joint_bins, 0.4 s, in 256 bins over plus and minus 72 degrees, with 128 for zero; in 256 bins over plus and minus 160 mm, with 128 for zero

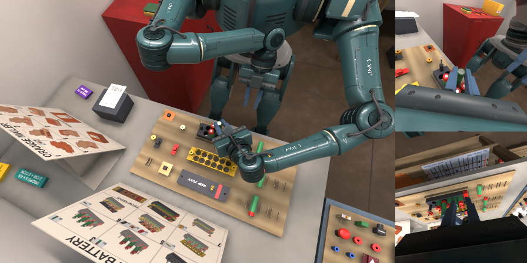R joints 95 -6 -98 123 -111 97 -50, 280 65 140, 45 0 -89, 1 100 1, 23. L joints 66 26 -82 79 -45 81 -93, 374 -11 112, -65 -64 -42, -70 71 0, 17. Torso joints 397. Base. Camera 663 97 701, -37 -26 -89, -38 92 -11

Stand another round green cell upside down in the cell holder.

128 128 128 128 128 128 128 53 126 127 127 126 127 128 126 0 128 128 128 128
